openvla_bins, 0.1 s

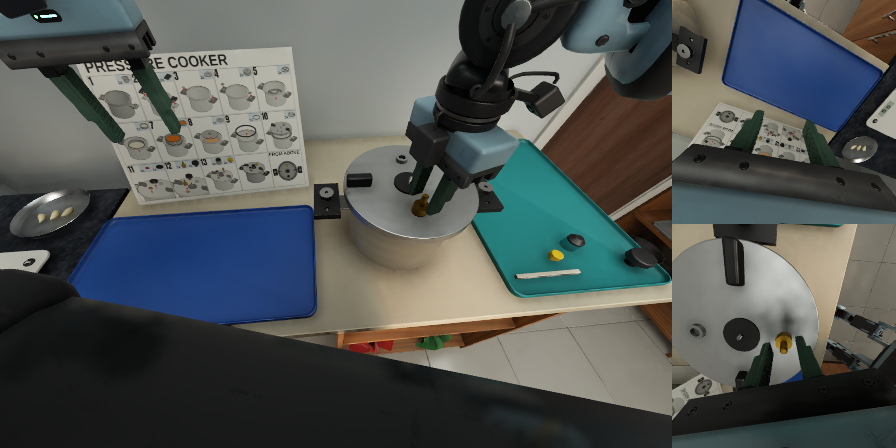R 133 -41 334, 0 59 80, 37 75 -55, 32. L -241 -123 281, 0 60 80, -96 23 -18, 56. Base. Camera 423, 0 -60 -80

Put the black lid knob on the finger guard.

134 124 123 128 123 121 122 128 128 128 128 128 128 129 128 128 128
